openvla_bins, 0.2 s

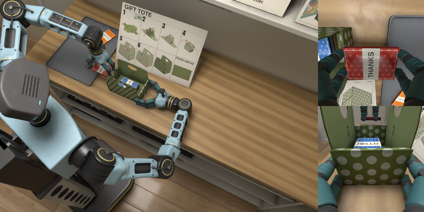R -75 -67 1239, -88 -33 33, 45 -81 38, 103, tips 19 -58 132, 19 61 131, -19 60 132, -19 -58 132. L -272 -184 1214, -3 42 91, -89 -41 17, 84, tips 18 50 131, 19 -50 132, -19 -50 132, -19 50 132. Base. Camera 1929, 1 -42 -91

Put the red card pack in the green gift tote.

128 128 128 128 128 128 201 128 128 128 128 128 128 128 128 128 128 128 128 159 143 121 128 128 128 157 128 128 128 128 128 128 128 128 128 128 128 128 128 128 128
